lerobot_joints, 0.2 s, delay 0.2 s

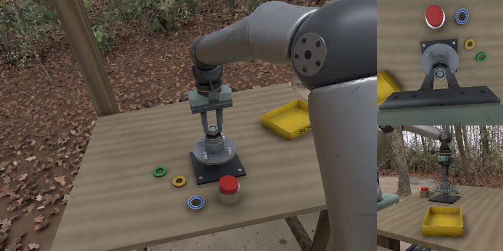R joints 2 24 17 86 -7 71 15, 569 97 141, 0 0 -100, -2 100 0, 29. Torso joints 403. Base. Camera -8 187 539, 84 -3 -54, -12 -98 -13
{"j1.pos": 1.8, "j2.pos": 23.8, "j3.pos": 16.6, "j4.pos": 86.1, "j5.pos": -6.9, "j6.pos": 70.8, "j7.pos": 14.5, "grip.pos": 27, "t1.pos": 402.7, "forward.pos": 0.0, "left.pos": 0.0, "turn_left.pos": 0.0}

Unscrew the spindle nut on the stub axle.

{"j1.pos": 8.1, "j2.pos": 24.6, "j3.pos": 25.5, "j4.pos": 86.4, "j5.pos": -11.2, "j6.pos": 71.2, "j7.pos": -32.1, "grip.pos": 18, "t1.pos": 402.7, "forward.pos": 0.0, "left.pos": 0.1, "turn_left.pos": 0.0}
